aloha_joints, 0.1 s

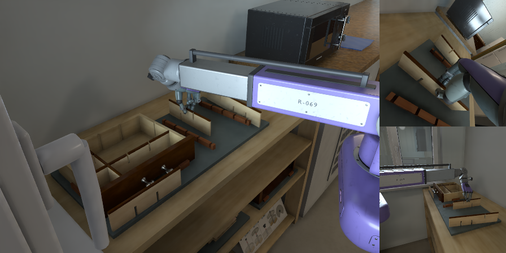R joints 12 88 212 -36 -99 97, 679 -250 86, -9 3 -100, -39 -92 0, 15, tips 15 32 122, 23 62 123, 6 62 123, -9 32 78, -19 33 70. Torso joints 672. Base. Camera 273 700 646, 33 -78 -53, -93 -37 -3
[0.218, 1.535, 0.212, -0.627, -1.727, 1.689, 0.16, 0.015, 0.032, 0.122, 0.023, 0.062, 0.123, 0.006, 0.062, 0.123, -0.009, 0.032, 0.078, -0.019, 0.033, 0.070, 0.672, 0.000, 0.000, 0.000]

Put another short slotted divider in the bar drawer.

[0.218, 1.529, 0.212, -0.626, -1.721, 1.693, 0.16, 0.015, 0.032, 0.122, 0.023, 0.062, 0.123, 0.006, 0.062, 0.123, -0.009, 0.032, 0.078, -0.018, 0.032, 0.071, 0.672, 0.000, 0.000, 0.000]
